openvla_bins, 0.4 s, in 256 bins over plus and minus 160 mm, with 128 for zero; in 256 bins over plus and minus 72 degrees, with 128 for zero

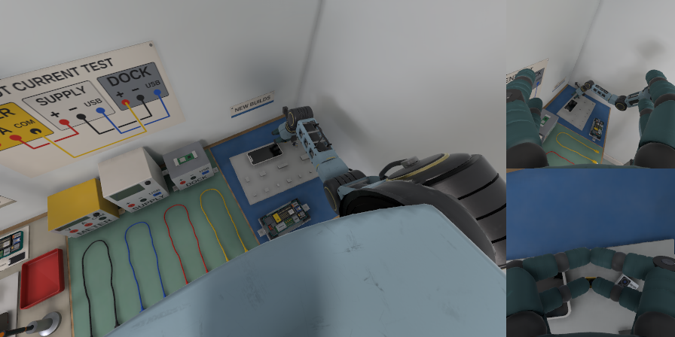R 137 -141 874, -10 15 98, 96 -25 14, 0, tips 19 -7 108, 19 6 109, -19 9 110, -19 -9 110. L -452 -65 114, 73 -56 40, 65 37 -67, 112, tips 19 66 131, 19 -66 131, -19 -66 131, -19 66 131. Base. Head -28 60. Camera 719, 0 -50 -87

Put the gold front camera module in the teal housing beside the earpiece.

116 174 89 122 118 98 0 128 128 128 128 129 129 128 128 128 128 128 128 128 128 128 128 128 128 255 128 128 128 128 128 128 128 128 128 128 128 128 128 128 128 128 128
